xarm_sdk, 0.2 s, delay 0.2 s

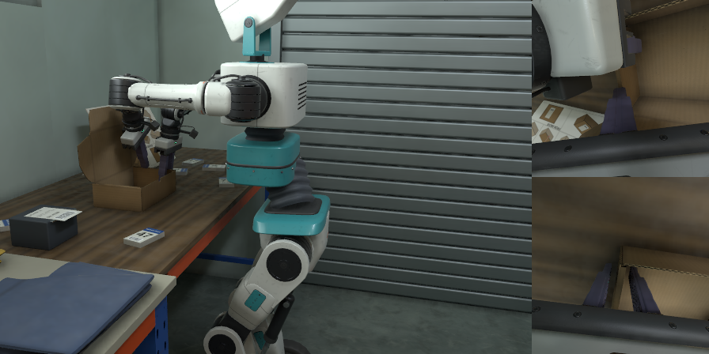R 438 -154 30, 15 -1 -99, 3 100 0, 32. L 510 -152 92, 6 -48 -88, 7 88 -47, 0. Base. Camera -254 1376 483, 20 -95 -25, -98 -21 3
right.set_servo_cartesian([437.8, -154.0, 30.4, -179.9, 8.5, 178.5])
right.set_gripper_position(215)
left.set_servo_cartesian([510.3, -152.2, 91.9, -151.6, 4.8, 178.2])
left.set_gripper_position(0)
base.move(0.0, 0.0, 0.0)

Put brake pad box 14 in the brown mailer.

right.set_servo_cartesian([438.0, -154.9, 32.4, -180.0, 8.1, 178.5])
right.set_gripper_position(216)
left.set_servo_cartesian([510.5, -153.1, 95.2, -152.0, 5.2, 178.2])
base.move(-0.1, -0.1, 0.0)
